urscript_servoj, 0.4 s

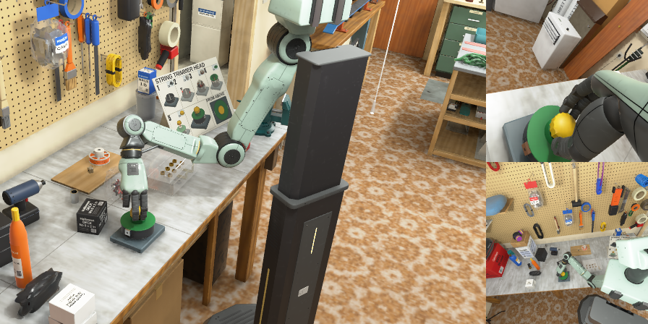R joints -71 18 96 39 -106 -71, 125 497 107, 0 0 -100, -91 42 0, 40, tips 20 26 149, 31 85 150, 8 86 150, -13 51 70. Torso joints 840. Base. Camera -1136 1157 1128, 66 -56 -50, -60 -80 10
servoj([-1.2305, 0.3211, 1.6745, 0.6721, -1.8513, -1.2352])
rq_move(166)
set_thumb([0.020, 0.026, 0.149])
set_index([0.031, 0.085, 0.150])
set_middle([0.008, 0.086, 0.150])
set_ring([-0.013, 0.051, 0.070])
set_torso([0.840])
set_base([0.000, 0.000, 0.0000])

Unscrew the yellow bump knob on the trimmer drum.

servoj([-1.2374, 0.3843, 1.5787, 0.6987, -1.9406, -1.4028])
rq_move(198)
set_thumb([0.018, 0.032, 0.148])
set_index([0.031, 0.084, 0.150])
set_middle([0.008, 0.083, 0.149])
set_ring([-0.013, 0.050, 0.072])
set_base([0.000, 0.000, -0.0002])
